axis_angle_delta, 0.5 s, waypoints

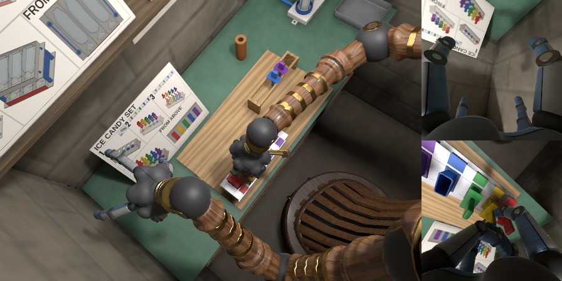R 462 278 162, 5 20 -98, -7 98 20, 0, tips 0 35 114, 21 0 179, -1 -7 139, -22 1 180. L 566 576 423, 59 40 -71, -80 12 -59, 195, tips 0 110 179, 110 0 179, 0 -110 179, -110 0 179. Base. Camera 271 431 1211, 31 -11 -94, -63 -77 -11

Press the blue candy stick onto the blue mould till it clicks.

right position: 0.0 0.0 0.0; thumb: 0.0 -0.1 0.8; index: 0.8 0.0 0.0; middle: 0.1 -0.7 -1.2; ring: -0.7 0.0 0.0
left position: 0.0 0.0 0.0
base: 0.0 0.0 0.0
